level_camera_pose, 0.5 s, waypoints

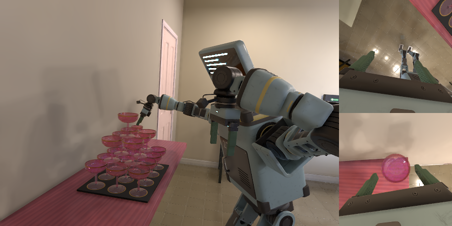R -215 334 1698, -44 90 2, 5 0 100, 101. L 173 193 683, 0 100 0, -22 0 98, 110. Base. Camera 465, 1 14 99, 100 -6 0
R446583675456590502505500600101 L543548421500600500478500598110 B500500500

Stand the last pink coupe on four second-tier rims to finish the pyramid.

R442591675456590502505500600101
